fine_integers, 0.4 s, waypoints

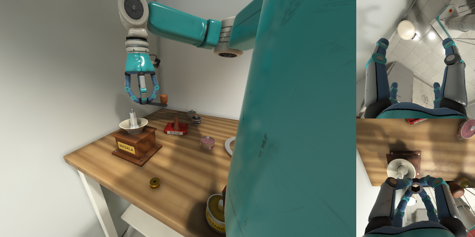R 409 -342 1070, 0 0 -100, -78 63 0, 20, tips 0 -17 122, 18 0 122, 0 16 122, -16 0 122. L 324 483 1190, 0 0 -100, 0 -100 0, 126, tips 0 73 123, 73 0 123, 0 -73 123, -73 0 123. Base. Head -59 22. Camera 124 -80 1156, 47 -79 -38, -86 -51 0
40920,-34245,107001,13505,-28354,48,1974,0,-1728,12202,1765,0,12200,0,1586,12225,-1596,0,12242,32407,48288,119005,-31415,7,10,12610,0,7271,12312,7277,0,12310,0,-7280,12308,-7278,0,12309,0,0,0,-10312,3918

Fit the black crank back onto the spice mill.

45519,-32864,106159,13744,-28287,129,513,0,463,10906,-1262,0,10054,0,-1509,10029,1508,0,10041,32391,48307,119006,-31418,5,35,12610,0,7273,12311,7281,0,12308,0,-7281,12307,-7279,0,12308,15,0,5,-10294,3926
